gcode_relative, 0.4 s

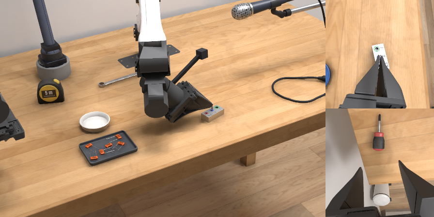R 400 -297 113, -8 -3 -100, 1 100 -3, 75. L 449 261 42, 13 66 -74, 98 -20 -1, 3. Camera 1432 -433 819, -73 41 -55, 51 86 -3

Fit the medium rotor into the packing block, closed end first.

T2 G91 G1 X-0.3 Y0.1 Z-2.1 A0.0 B1.0 C-0.9 S0.0
